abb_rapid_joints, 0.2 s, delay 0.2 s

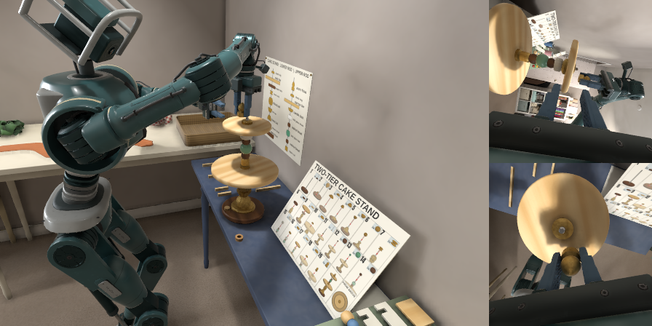R joints 116 8 -94 72 115 -97 -153, 475 6 426, 0 1 -100, 60 -80 -1, 29. L joints 18 74 -24 112 -17 43 2, 442 207 369, 34 -94 1, 1 1 100, 34. Torso joints 415. Base. Camera 230 -950 735, 24 86 -45, 97 -24 4
T_ROB_R: MoveAbsJ [116.3,8.4,-94.5,71.5,115.4,-97.1,-152.7], vmax, fine, tool0;
T_ROB_R: g_MoveTo 29.2;
T_ROB_L: MoveAbsJ [18.4,73.6,-24.0,111.8,-16.8,42.6,2.0], vmax, fine, tool0;
T_ROB_L: g_MoveTo 33.7;
Set_torso [415.2];
Set_base [0.0,0.0,0.0];

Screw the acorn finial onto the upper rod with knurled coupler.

T_ROB_R: MoveAbsJ [115.8,6.9,-94.2,69.7,115.0,-97.0,-153.3], vmax, fine, tool0;
T_ROB_R: g_MoveTo 16.9;
T_ROB_L: MoveAbsJ [18.4,73.6,-24.0,111.8,-16.8,42.7,2.0], vmax, fine, tool0;
